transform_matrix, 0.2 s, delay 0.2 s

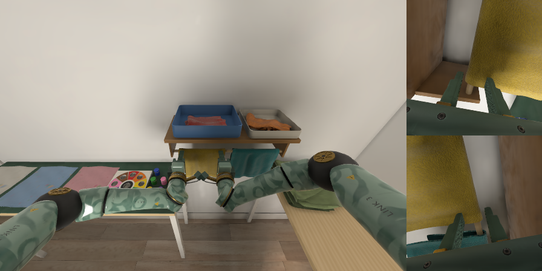R 596 -81 1044, 100 2 -4, 4 0 100, 36. L 599 100 1040, 100 1 -4, -4 1 -100, 38. Base. Head 0 34. Camera 126 0 1486, 83 0 -56, 0 -100 0
right matrix: -0.016 0.038 0.999 0.596 1.000 -0.005 0.016 -0.081 0.005 0.999 -0.038 1.044; gripper: 0.036
left matrix: 0.011 -0.044 0.999 0.599 -1.000 0.013 0.012 0.100 -0.014 -0.999 -0.044 1.040; gripper: 0.038
base: 0.000 0.000 0.000
head: 0.001 0.600

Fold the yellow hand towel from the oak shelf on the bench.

right matrix: -0.017 0.039 0.999 0.622 1.000 -0.004 0.017 -0.081 0.005 0.999 -0.039 1.043
left matrix: 0.010 -0.045 0.999 0.624 -1.000 0.013 0.010 0.100 -0.013 -0.999 -0.045 1.040
